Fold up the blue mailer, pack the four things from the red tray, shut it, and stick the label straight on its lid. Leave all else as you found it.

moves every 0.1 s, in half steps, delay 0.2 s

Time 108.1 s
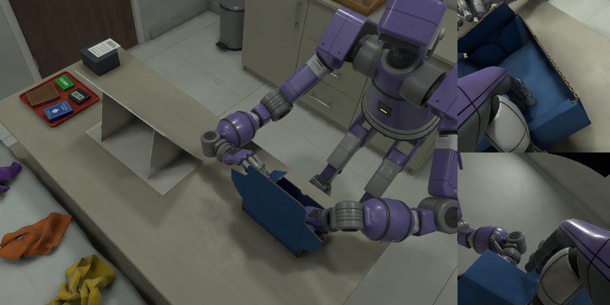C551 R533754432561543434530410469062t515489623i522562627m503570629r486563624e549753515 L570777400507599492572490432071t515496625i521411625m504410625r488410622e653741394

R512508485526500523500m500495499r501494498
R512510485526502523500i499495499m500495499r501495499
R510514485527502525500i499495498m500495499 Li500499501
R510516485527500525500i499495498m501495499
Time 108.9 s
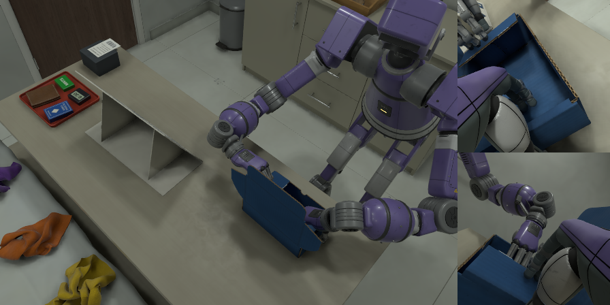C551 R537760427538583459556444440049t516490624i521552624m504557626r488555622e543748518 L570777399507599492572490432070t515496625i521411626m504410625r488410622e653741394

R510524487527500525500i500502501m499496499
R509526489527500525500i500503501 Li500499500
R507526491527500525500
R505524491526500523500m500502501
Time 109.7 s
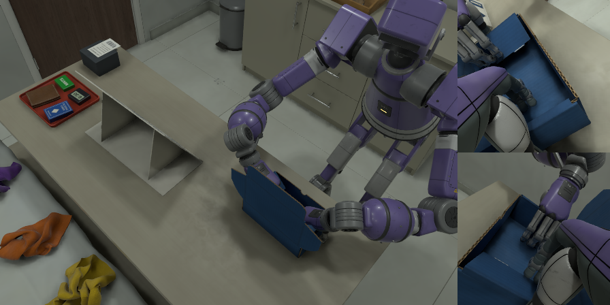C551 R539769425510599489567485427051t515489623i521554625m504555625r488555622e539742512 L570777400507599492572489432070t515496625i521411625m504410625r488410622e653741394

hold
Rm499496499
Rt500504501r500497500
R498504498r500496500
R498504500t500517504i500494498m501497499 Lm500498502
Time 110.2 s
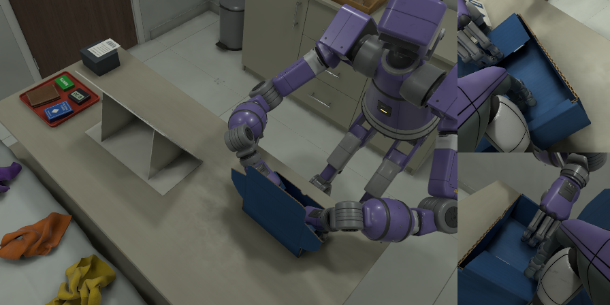C551 R539769425510599489567485427052t515489623i521555625m504556626r488554622e539742512 L570777400507599492572489432070t515496625i521411625m504410625r488410622e653741394

R496504502500500500500t500529504i499488495m501494497 Li500497500
R494506503502500500500t500525503m501495497r500496498 L506518499
R496508504502500500500t500521502 L506506497
R498508502502500502500t500517501i500494498 L509486495e499484490
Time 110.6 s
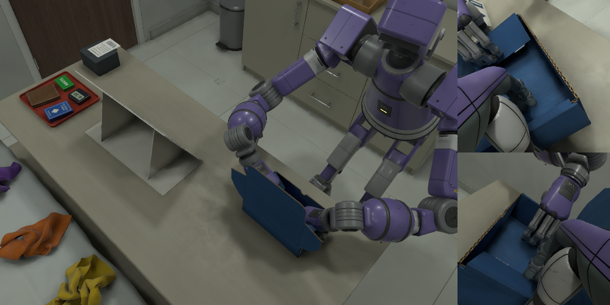C551 R537769427509599490567486427033t515501626i520547623m505551623r488550621e538742513 L570777400507599492572489432070t515496625i521411625m504410625r488410622e653741394

R496508504502498502500t500516501i500494498m500499500 L506448497i500501500
R493506507504498502500t500511500i500493497 L502412500500498498500m500501499
R493506509504500504500t500509499i500492495m500498499 L497410510508498503500i500502500
R493508509506500505500t500510499i499490494r501498499 L494422517515498508500m500502499
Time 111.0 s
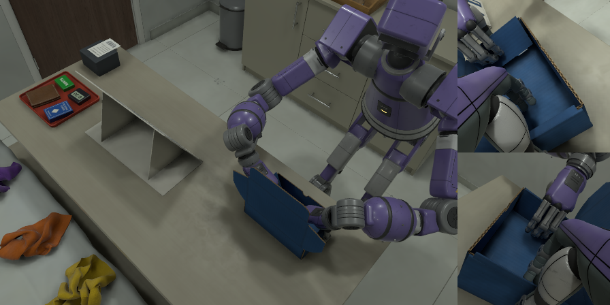C551 R537770427508599492568489427022t515512627i520546623m505550623r488548620e538742513 L571769399509599491572487432072t515496625i521409625m504408627r488410622e652736391

R493508507506500505500t501528493i498484494m500489499 L493450527523498513500m500501499
R493510507508500505500t502532491i496487495m500490499 L490476533530498517500
R493512507507500507500t503532491i496487494m501490498 L490492535532496520500
R493510505507500507500t504530491i497486493m502491496r500498499 L490496535532496520500
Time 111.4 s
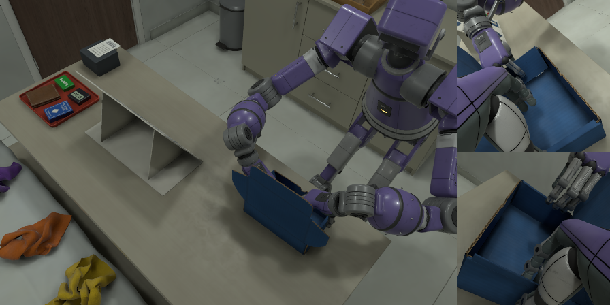C551 R535771429503600497568495427012t514517625i521542623m503546624r488547620e537741513 L570755405500600507574505433070t515496625i521411625m504411625r488410622e652736391

R496506504m502492495 L490498537534496520500
Rm502491495 L490500537534496520500
L490500537532496520500
L490500537532496518500
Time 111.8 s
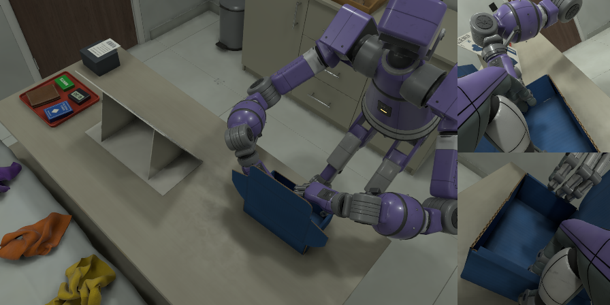C551 R534772430500600500568500427007t515521624i521542623m505544624r488547620e537740513 L567754414485594530573531439070t515496625i521411625m504411625r488410622e656744396

Ri498488493m501491494 L490500537532496520500
L490500535530496517500
L494500521519498510500
hold
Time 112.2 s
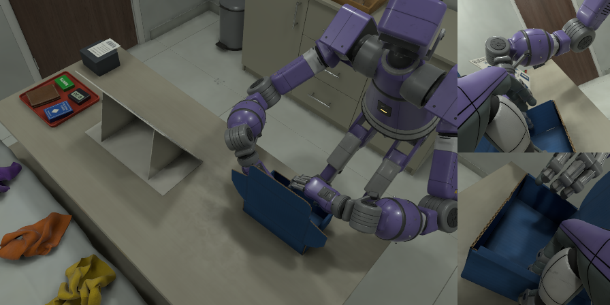C551 R534772430500600500568500427007t515521624i521542623m504544624r488547620e537740513 L564753421473584548569551450070t515496625i521411625m504411625r488410622e658752404

Rt503526492i498488494r500499500 L500500500
hold
Ri498489494m501490493
hold
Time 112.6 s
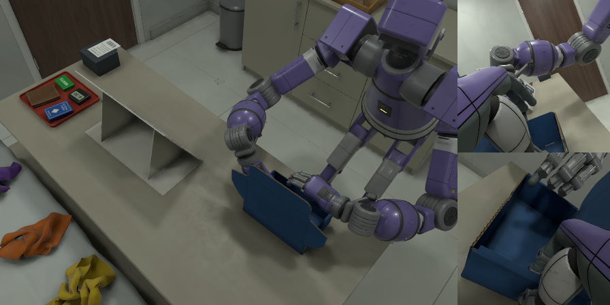C551 R534772430500600500568500427007t515521624i521542623m505544624r488547620e537740513 L564753423470580552568556453070t515496625i521411625m504411625r488410622e659753405

hold
L502500502
hold
Rt504526492i498490495m502489493 L500500500
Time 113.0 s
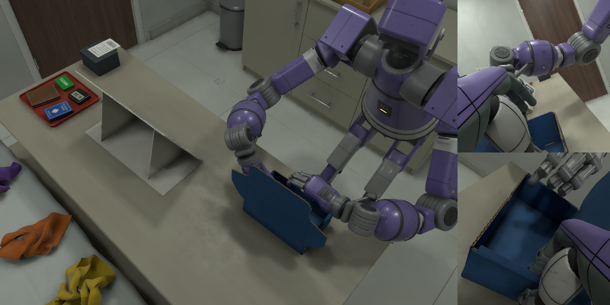C551 R534772430500600500568500427007t515521624i521542623m504544624r488547620e537740513 L564753423470580552568556453070t515496625i521411625m504411625r488410622e659753405

R500504500
hold
Lt504497501i500497500m500499500
Rm502488492 Lt531480499i501485497m500489501r500496500
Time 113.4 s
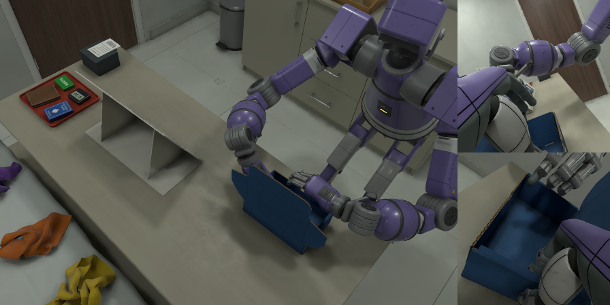C551 R534772430500600500568500427007t515521623i520542623m504544624r488546620e537740513 L564753423470580552568556453070t515496625i521411625m504411625r488410622e659753405

Lt552455487i503469490m500469498r498480497
Lt549433468i505459479m500454490r497466492
Lt517426455i504467479m501456481r496455479
Ri499491495m502488491 Lt488442461i502482487m501469480r497467480
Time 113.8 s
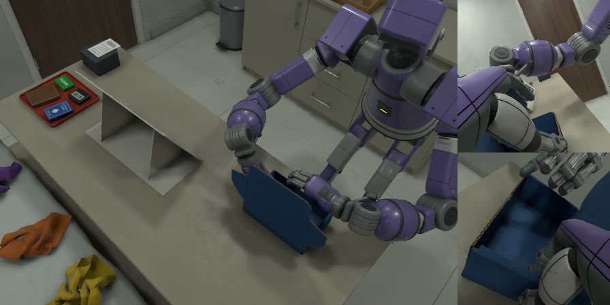C551 R534772430500600500568500427007t515521623i520542623m504544623r488546620e537740513 L564753424470580552568556453064t559467619i523387619m504388626r487397621e659753405

Lt481468478i501491492r498483486
Lt489489493i500503502m500496496
Ri499492496m502487491 Lt498503505i498544518m500520514r500509507
Lt499517517i495587500m500576519r502550522
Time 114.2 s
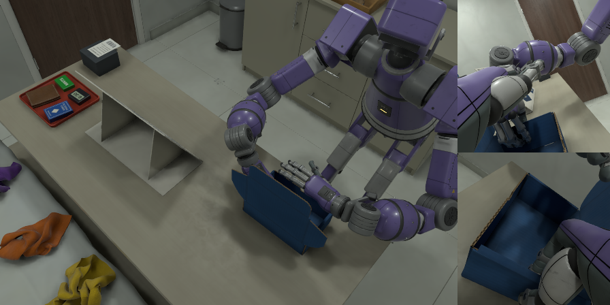C551 R534772430500600500568500427007t515521623i520542623m504544623r488546620e537740513 L564753424470580552568556453029t559398575i526360601m505349604r483357600e659753405

Lt489528523i495585463m501605481r506594500
Lt477530519i498547448m501581444r507590452
Lt480520512i499512464m501533444r505551442
Lt489510504
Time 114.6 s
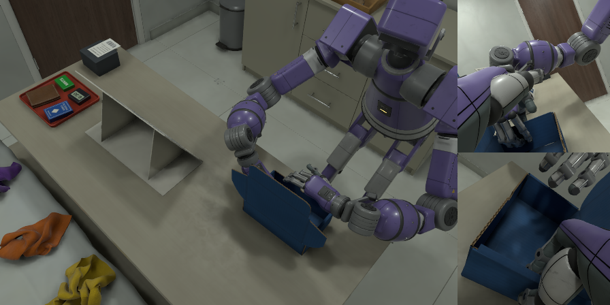C551 R534772430500600500568500427007t515521623i523542623m504544623r488546620e537740513 L564753423470580552568556453000t551418595i521455587m505446608r487436614e659753405

Lt497504501i500500495m500499493
Ri496492496m502486490 Lt499503500m500500498r500499495
L490506515t499502500m500500499
L469514543500498502500r500499497
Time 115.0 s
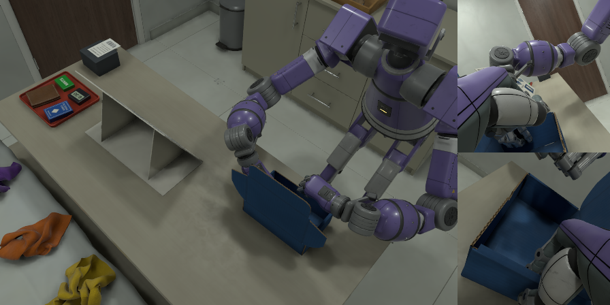C551 R534772430500600500568500427007t515521623i523542623m504544623r488546620e537740513 L564753423470580552568556453000t535433602i521458564m505459565r490464562e659753405

L454520565500496502500
L452520571500494500500
L452520567500494500500
Rt504527492m502486489r500500501 L452522569500494500500
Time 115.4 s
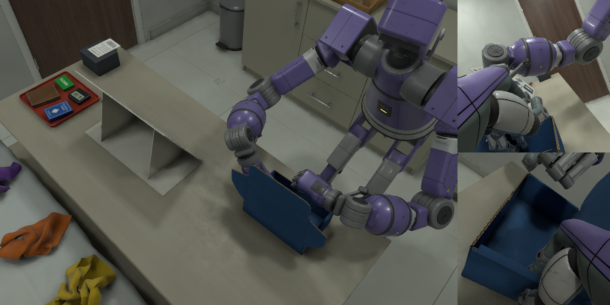C551 R534772430500600500568500427007t515521623i521542623m504544623r488546620e537740513 L557756433469580551569556454000t535435602i521458563m505460564r490463559e654756410

L455534561
L462552548
Rr500498499 L474556531
L488544515500498500500
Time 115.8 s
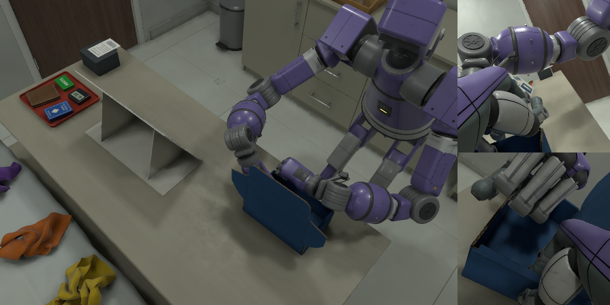C551 R534772430500600500568500427006t515521623i521542623m504544623r488547621e537740513 L546764448467580551570556456000t535435602i521458563m505460564r490463559e647760417

L498524502
R500502500 L500510498
hold
hold
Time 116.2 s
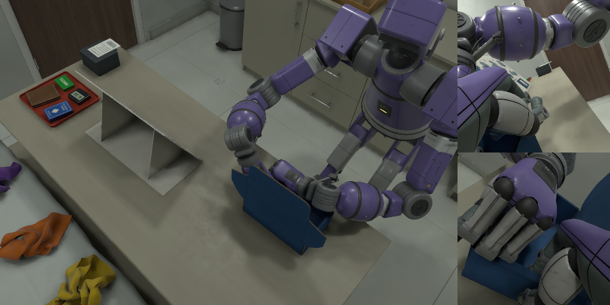C551 R534772430500600500568500427006t515521623i521542623m504543623r488546621e537740513 L545769450466580550570557457000t535435602i521458563m505460564r490463559e647761420

Rt504523494i498493497m502488492r500499500 L500516498
Rt503520495i498494497m501489493 L500524498m500500499
R500506500t503518496m501491494 L500530498r499500499
R500510498t503517496i499496498m501492495r501499500 L500534498
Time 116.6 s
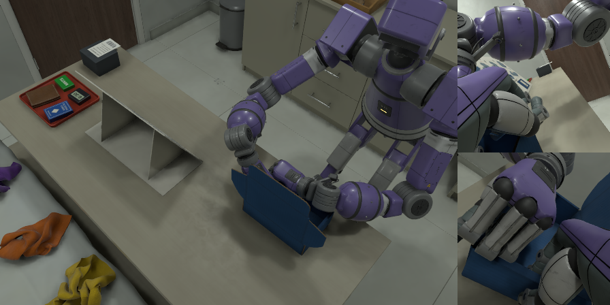C551 R534772431500600500568500427005t515522623i520541622m505542622r487546621e537740513 L545770450465579550569558457000t535435602i521458563m505459564r490462559e647762420

Rt503515497i501497499m501494496 L500536500m500502500
Rt502514497 L500538500r500500499
hold
Rt502513497m501494496 L500534500
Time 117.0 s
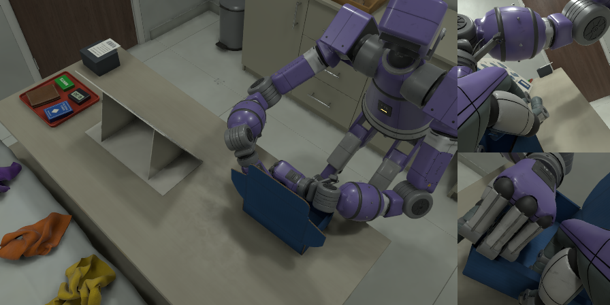C551 R533773431500600500568500427005t515522623i521541622m504542622r488545621e537740513 L545770449464579550569558457000t535435602i521458563m505459564r489462559e647762420

Rt502513498i499497499 Lm501502500r501500500
Lm501503500
Rm500495497
hold
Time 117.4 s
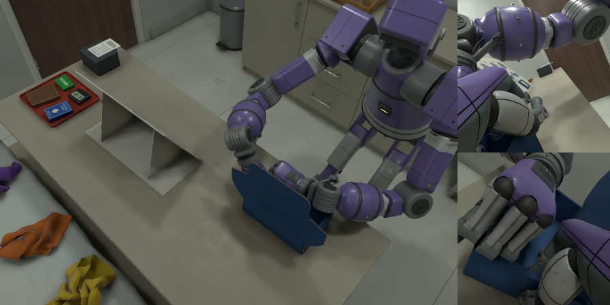C551 R534773431500600500568500427005t515521623i521541622m505542622r488545621e537740513 L545771449464579549569558456000t535435602i521458563m506459564r490462559e648762420

hold
Rt503513498 Lm500502499
hold
hold
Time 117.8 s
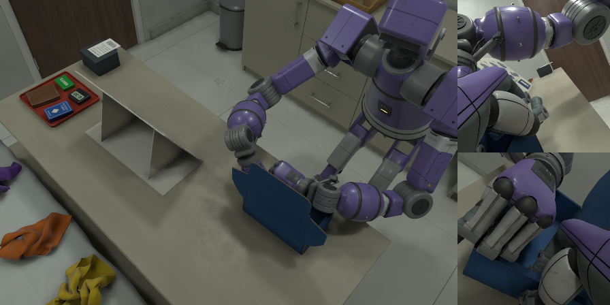C551 R534773431500600500568500427005t515521623i521541622m506542623r488545621e537740513 L545771449464579549569558456000t535435602i521458563m505460564r490462558e648762420

hold
L507488493
L520448480
L537426460
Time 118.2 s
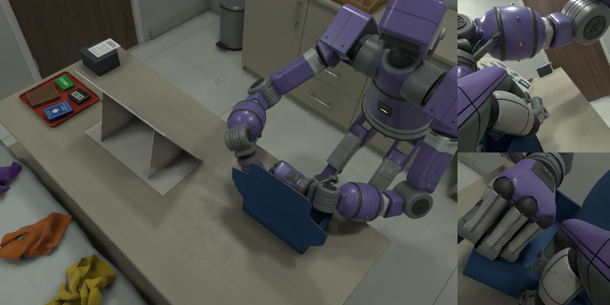C551 R534773430500600500568500427005t515521624i521541622m506542623r488545621e537740513 L545770449466580549570556456000t535435602i521458563m505461564r490462558e648762420

R502502500 L557438440m500499500
L568456429m500498501
L573466424
L567474419494502495500
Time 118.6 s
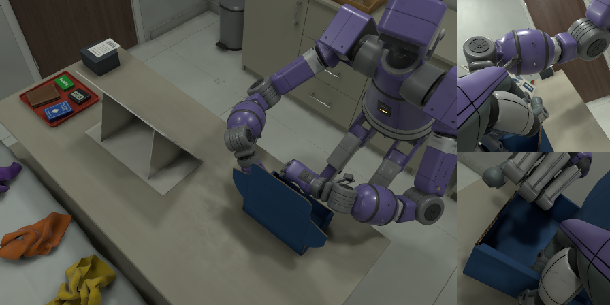C551 R534773430500600500568500427005t515521624i521541622m506542623r488545621e537740513 L556757438466580550571556457000t535435602i521458563m506461563r490462559e656758411

L558478416485502490500
L541482422477504485500
L524486430470504483500
L513490435468504480500
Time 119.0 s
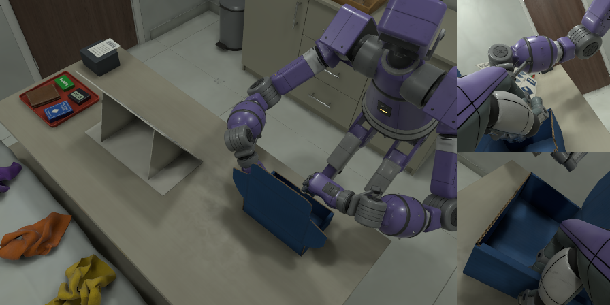C551 R534773430500600500568500427005t515521624i521541622m506542623r488545621e537740513 L569752419474588540574545450000t535435602i521458563m506460564r490462559e664751402

L509494441466504478500
L506496444466504478500
L504496444466504480500
L504496442466504480500
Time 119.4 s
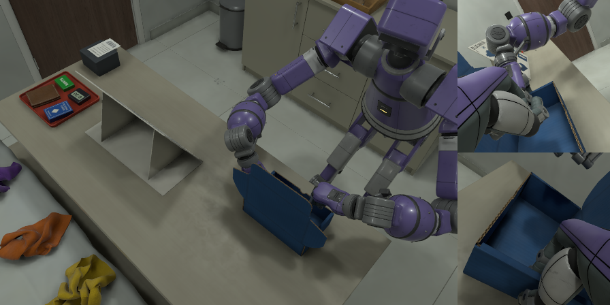C551 R534773430500600500568500427005t515521624i521541622m506542623r488545621e537740513 L572751405489598518577520439000t535435602i521458563m506460564r490462559e660740393

L504496448470504481500
L504498468481502488500
L501500490
L500500500498500500500
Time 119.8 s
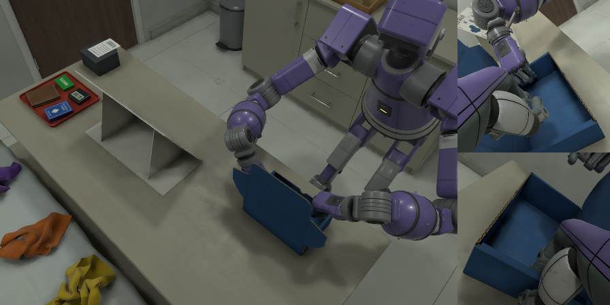C551 R534773430500600500568500427005t515521624i521541622m506542623r488545621e537740513 L573751396500600501577501436000t535435602i521458563m506460564r490462559e655733389

hold
Li500501501
Lt499506505i499506512m500501504r500501501
Lt496524518i500500540m500500524r500503514
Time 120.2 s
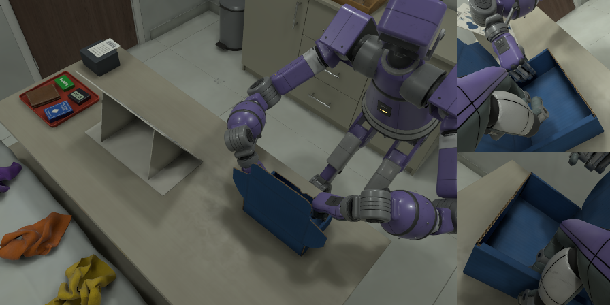C551 R534773430500600500568500427005t515521624i521541622m506542623r488545621e537740513 L573750396500600500577500436000t535435603i521459564m506460564r490462559e655733389

Lt490550523i501470558m499474552r498491546
Lt485563515i503432547m499441554r497453560
Lt486552502i500440521m499443533r496436546
Lt489530496i500466499m500464508r498448517
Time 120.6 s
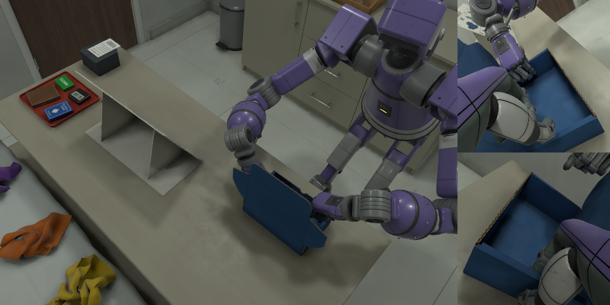C551 R534773430500600500568500427005t515521624i521541622m506542623r488545621e537740513 L573750396500600500577500436060t523493627i522414628m504422624r487438617e655733389

Li499490497m500482500r501476500
Lr501486497
hold
L500504498t500496501i500505501m500506500r500502499
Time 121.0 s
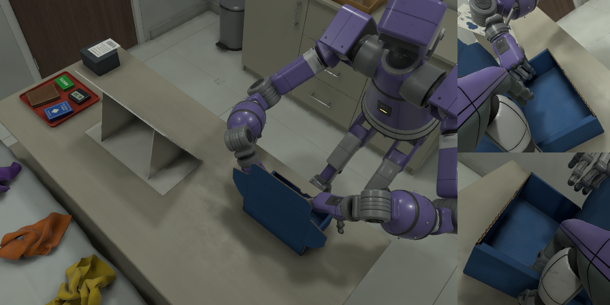C551 R534773430500600500568500427005t515521624i521541622m506542623r488545621e537740513 L573750396500600500577500436096t515512623i521395625m504395626r488399623e655733389

L500514498t500490501i500511501m500511499r500512500
L498522500t500487501i500512501m500511500r500512500
L498526500500502500500t500487500i500511500m500511500r500512500
L500526500t500488500i500511500m500512500r500512500
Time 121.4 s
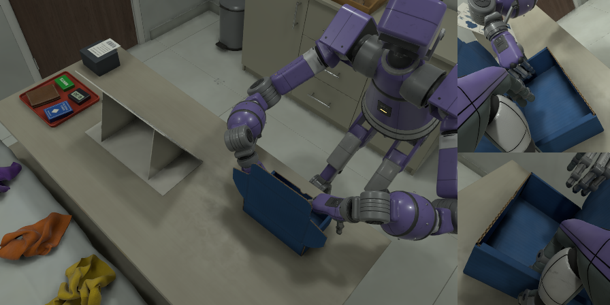C551 R534773430500600500568500427005t515521624i521541622m506542623r488545621e537740513 L573754396500600500577500436079t515501624i521407626m504406625r488407622e656734389

L500526498t500487500i500510500m500512500r500512500
L498524498t500487500i500511500m500512500r500512500
L498526500t500489500i500511500m500512500r500510500
L500526500t499500500i500501500m500501500r500504500
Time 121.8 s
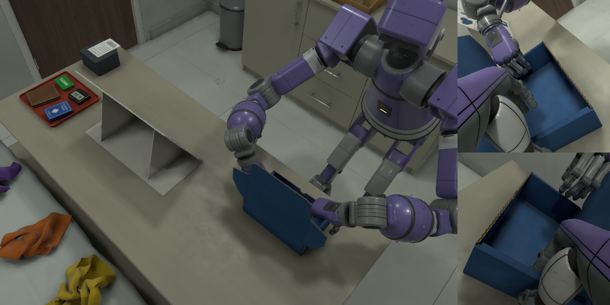C551 R534773430500600500568500427005t515521624i521541622m506542623r488545621e537740513 L573758395500600501576501435053t515487624i521419626m504419625r488420622e656736390

L500524500t500494499i500504499m500502499r500503500
L498524498t500499500i500504500m500503500
L498526500500502500500t500496500
L500526500t500497500i500502500m500501500
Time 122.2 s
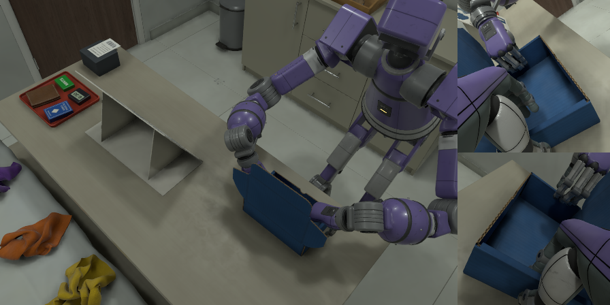C551 R534773430500600500568500427005t515521624i521541622m506542623r488545621e537740513 L573764395500600501576501435040t515480624i521426625m504425625r488426622e657738391

L500524498t500500501m499501500
L498524498t500499500
L498524500m500501500
L500522500
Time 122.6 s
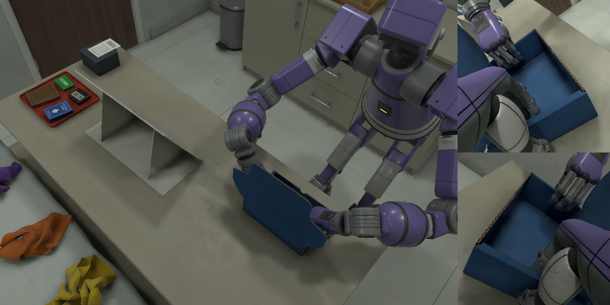C551 R534773430500600500568500427005t515521624i521541622m506542623r488545621e537740513 L573769395500600500576501435037t515480625i521428625m504427625r488427622e658739392

hold
hold
hold
hold
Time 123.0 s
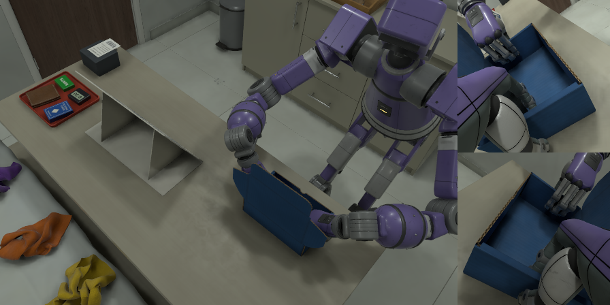C551 R534773430500600500568500427005t515521624i521541622m506542623r488545621e537740513 L573772395500600500576500435036t515478624i521428625m504428625r488427622e658740393

Lt500499500i500501500m500502500r500502500
Lt500495500i500505500m500505500r500505500
Lr500505500
Lt500496500i500505500m500505500r500505500
Lt500496500i500505500m500505500r500505500
Lt500496500i500505500m500505500r500505500
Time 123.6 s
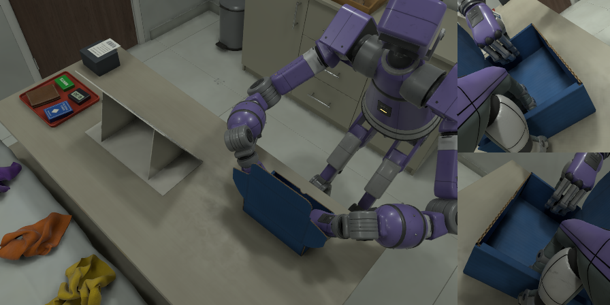C551 R534773430500600500568500427005t515521624i521541622m506542623r488545621e537740513 L573772395500600500576500435026t515474624i521433625m504433625r488432622e658740393

Lt500496500i500505500m500505500r500505500
Lt500496500i500505500m500505500r500505500
Lt500496500i500505500m500505500r500505500
Lt500496500i500505500m500505500r500505500
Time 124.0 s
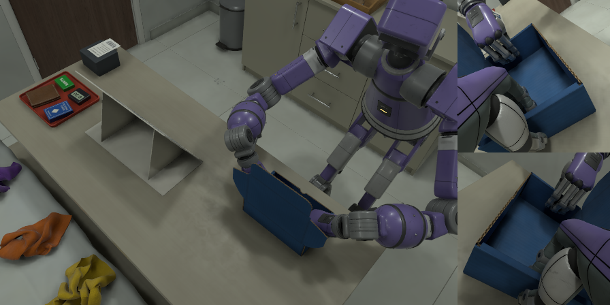C551 R534773430500600500568500427005t515521624i521541622m506542623r488545621e537740513 L573772395500600500576500435014t516468624i521440625m504440625r488439622e658740393

Lt499496500i500505500m500505500r500505500
Lt499496500i500506500m500501500r500503500
Lt500498499i500502499m500501499
Lt501491497i500504498m500503498r500503499
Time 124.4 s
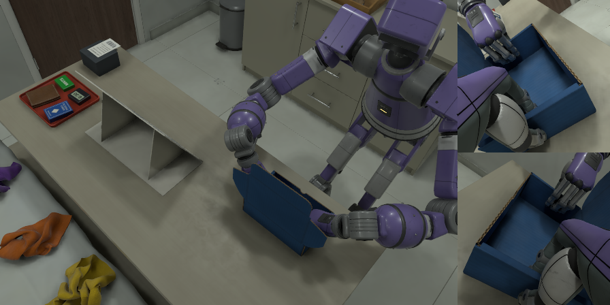C551 R534773430500600500568500427005t515522624i521541622m506542623r488545621e537740513 L573772395500600500576501435007t515466625i521444626m504443626r488443622e658740393

Lt502485494i499507496m500505497
Lt502483494i499509496m500505498r500504498
Lm500505498
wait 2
R500498500 L500496498
R500492500 L500490498
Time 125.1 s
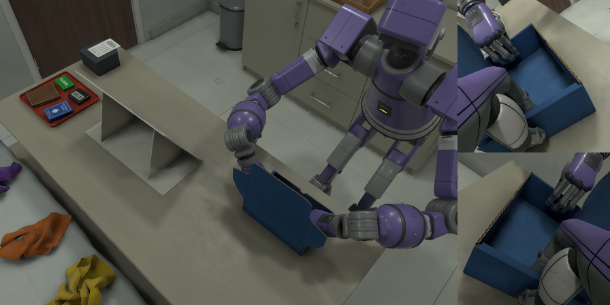C551 R534773430500600500568500427005t515522624i521541622m506542623r488545621e537740513 L573772395500600500576500434005t515464624i521445625m504444625r487444622e658740393

R506488503500504500500 L502486498500502500500
R512486503500508500500 L504486496500506500500
R525490507500514500500 L509490491500514500500
R539494512500520500500t503513497m499493495r499501500 L512496485500520500500
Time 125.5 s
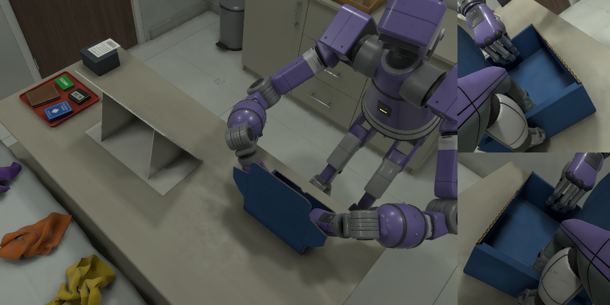C551 R535771431500600500566500425005t516522624i521541622m506543623r488545621e537741514 L573769395500600500574500433005t515464624i521445625m504444625r487444622e657739392

R551498516500524500500t503512498i499498499m499494496r500500499 L514498485500524500500
R555500514500526500500 L516500486500526500500
R557500512500528500500 L516500486500526500500
R559500513500528498500i500497499m500495497r500501500 L516500486500526500500
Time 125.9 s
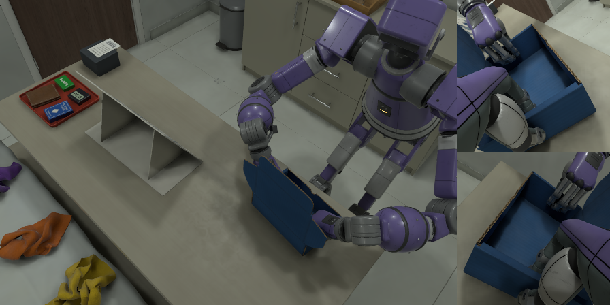C551 R545771434499600500553501415005t516522624i520542622m505543623r488545620e539745521 L576769392500600500561501421005t515464624i521445625m504444625r487444622e656737391

R555500512498524498500e511516525 L513500487500524500500
R545500509498520500500e510512517 L511502491500520500500
R528500505500514500500 L507500495500514500500
R510498501
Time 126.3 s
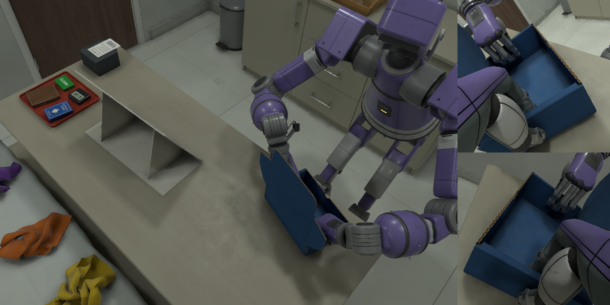C551 R556771436500600500537500407005t516522624i521542623m505543623r488546620e542748527 L579769389499600501546501411005t515464624i520445625m504444625r487444622e654735390

hold
hold
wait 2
R500500500
hold
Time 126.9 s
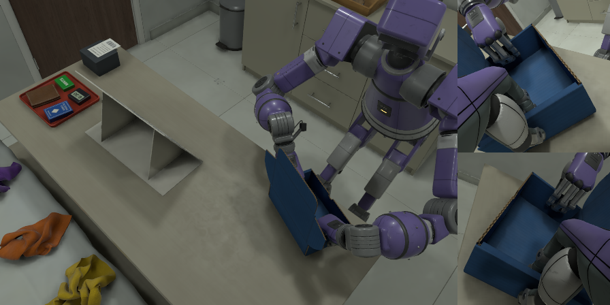C551 R557770436500600500535500406005t516522624i521542623m505543623r488546620e542749527 L579769389500600501544501410005t515464624i521445625m504444625r487444622e653735390

R502500502
hold
Rt501512497r500501500
hold
R498496500 L498496500
R498482498e496478500 L498482500498498500500e495492508
R498466498e494458501 L498466500e490482515
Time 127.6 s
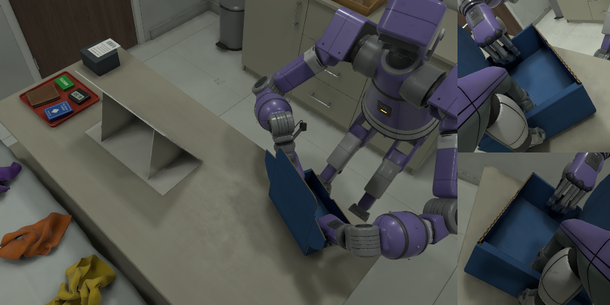C551 R557770437500600500535500406005t515523623i521543623m505543623r488547620e542749527 L579769389500600501544501410005t515464624i521445625m504444625r487443622e653735390

R500462500e495452506 L500462500e490476517
R502472500e499462506 L500472500e490482517
R502492500e500482504 L502492502e492496513
Le495504508
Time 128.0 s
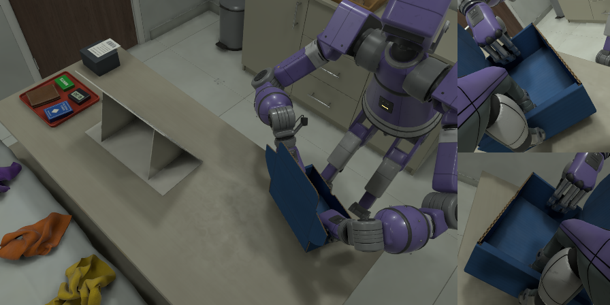C551 R557763436500600500535500406005t515523623i521542623m505543623r488547620e541740527 L579762389500600500544500410005t515464624i520445625m504444625r487443622e651731393

hold
L500498500500500500500
R500498500 L500500500
hold
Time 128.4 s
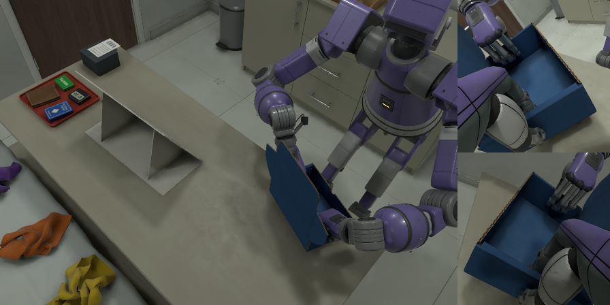C551 R557763437500600500535500406005t515522623i521542623m505543623r488547620e541739528 L579762389500600500544500410005t515464624i520445625m504444625r487444622e651731394

Re483482504
Re469462509 Li500507498r501505498
Re465452510
Re467452508
Re471458507
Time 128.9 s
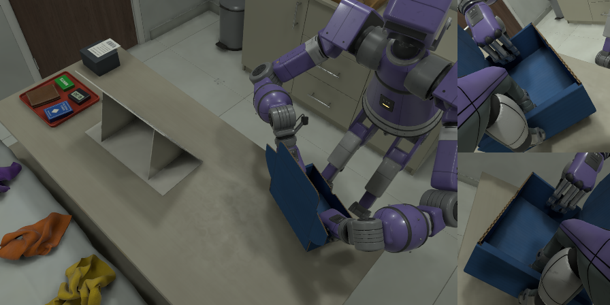C551 R557763437500600500535500406005t515522623i521542623m505543623r488547620e536733529 L579762389500600500544500410005t515464624i521445625m504444625r487444622e651731394

hold
hold
hold
hold
